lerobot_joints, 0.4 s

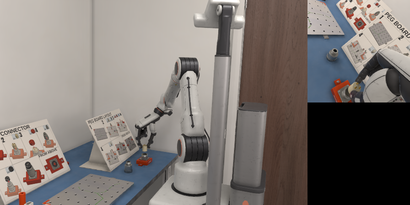R joints 59 19 105 20 76 -134, 425 -349 107, -1 0 -100, 84 54 0, 9, tips 22 46 176, 22 89 178, 10 64 89, -15 61 79, -31 59 72. Torso joints 505. Base. Camera -217 1196 614, 36 -92 -15, -93 -36 3
{"j1.pos": 58.9, "j2.pos": 19.0, "j3.pos": 105.3, "j4.pos": 20.4, "j5.pos": 75.9, "j6.pos": -134.3, "grip.pos": 6, "thumb_x.pos": 21.6, "thumb_y.pos": 46.5, "thumb_z.pos": 175.8, "index_x.pos": 21.7, "index_y.pos": 89.0, "index_z.pos": 177.7, "middle_x.pos": 9.6, "middle_y.pos": 63.7, "middle_z.pos": 88.9, "ring_x.pos": -14.6, "ring_y.pos": 61.0, "ring_z.pos": 79.2, "little_x.pos": -31.1, "little_y.pos": 59.1, "little_z.pos": 72.1, "t1.pos": 505.0, "forward.pos": 0.0, "left.pos": 0.0, "turn_left.pos": 0.0}

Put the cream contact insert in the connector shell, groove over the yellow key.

{"j1.pos": 59.0, "j2.pos": 19.8, "j3.pos": 106.7, "j4.pos": 22.5, "j5.pos": 73.0, "j6.pos": -134.9, "grip.pos": 0, "thumb_x.pos": 23.2, "thumb_y.pos": 68.0, "thumb_z.pos": 168.8, "index_x.pos": 25.6, "index_y.pos": 64.6, "index_z.pos": 168.9, "middle_x.pos": 9.5, "middle_y.pos": 63.0, "middle_z.pos": 89.1, "ring_x.pos": -14.9, "ring_y.pos": 61.4, "ring_z.pos": 78.5, "little_x.pos": -30.3, "little_y.pos": 58.7, "little_z.pos": 72.8, "t1.pos": 505.1, "forward.pos": 0.0, "left.pos": -0.1, "turn_left.pos": 0.0}
